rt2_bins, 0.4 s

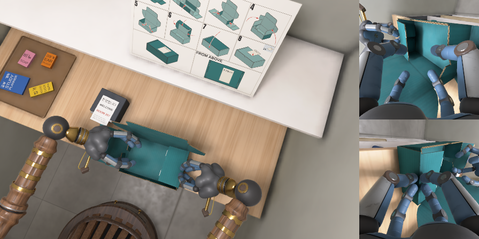R 605 -269 89, -2 72 -69, 65 54 54, 17, tips 0 -18 179, 17 -1 178, 0 18 179, -18 0 179. L 601 -46 115, 6 -84 -54, -72 34 -61, 75, tips 0 47 178, 48 0 179, 0 -47 179, -42 1 178. Base. Camera 573 -261 1134, 21 8 -97, 35 -94 0

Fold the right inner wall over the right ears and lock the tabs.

0 128 128 128 128 128 128 233 128 128 128 129 128 129 128 128 128 128 128 128 129 127 126 129 126 128 156 128 128 128 128 128 128 128 128 128 125 127 128 128 128 128
